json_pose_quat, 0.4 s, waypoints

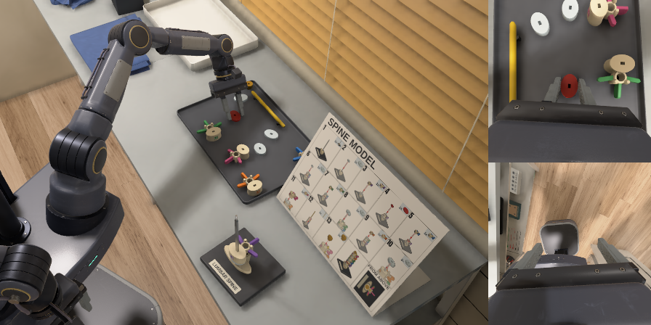R 369 -151 1043, 0 0 -100, 0 -100 0, 110. L 191 707 803, 42 -27 -87, -54 -84 0, 34. Base. Camera 866 -298 1981, -35 55 -76, 85 53 -1
{"right": {"position": [0.369, -0.151, 1.043], "rotation": [0.001, 1.000, 0.000, -0.001], "gripper": 0.110}, "left": {"position": [0.191, 0.707, 0.803], "rotation": [0.075, 0.927, -0.271, 0.247], "gripper": 0.034}, "base": [0.000, 0.000, 0.000]}

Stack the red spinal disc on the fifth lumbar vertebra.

{"right": {"rotation": [0.000, 1.000, 0.000, 0.000]}, "left": {"position": [0.206, 0.682, 0.852], "rotation": [0.073, 0.929, -0.266, 0.248], "gripper": 0.028}}
